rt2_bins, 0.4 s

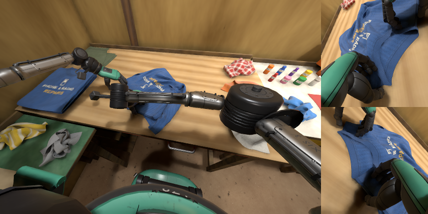R 417 204 839, -2 0 -100, 100 8 -2, 44, tips 15 17 124, 21 76 125, 4 76 125, -13 77 122, -28 79 110. L 525 354 838, -1 2 -100, -39 92 3, 43, tips 15 -17 124, 21 -76 125, 4 -76 125, -13 -77 122, -28 -79 109. Base. Head 11 46. Camera 139 16 1267, 57 14 -81, 20 -98 -3

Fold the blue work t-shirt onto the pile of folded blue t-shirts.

0 128 128 127 129 114 128 155 129 134 127 128 126 128 128 127 127 128 123 128 128 123 128 127 128 127 115 123 128 156 128 122 127 128 131 127 128 129 128 128 134 128 128 133 128 128 128 128 128 128
